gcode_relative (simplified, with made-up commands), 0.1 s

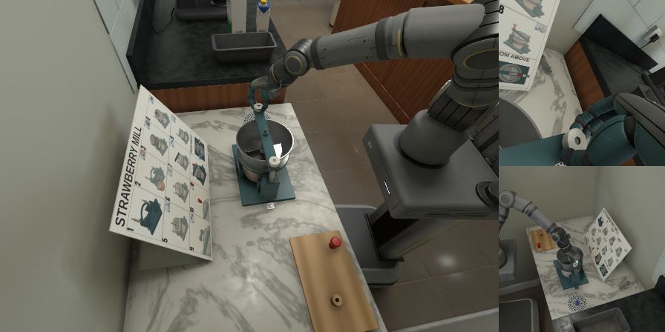R 527 -125 191, -1 2 -100, 73 -68 -2, 19, tips 14 22 104, 21 53 105, 5 53 105. Base. Camera 566 455 666, -2 -60 -80, -100 0 3

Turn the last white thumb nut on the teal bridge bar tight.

G91 G1 X0.0 Y-0.4 Z1.2 A-0.1 B-0.1 C-10.4 S4.2
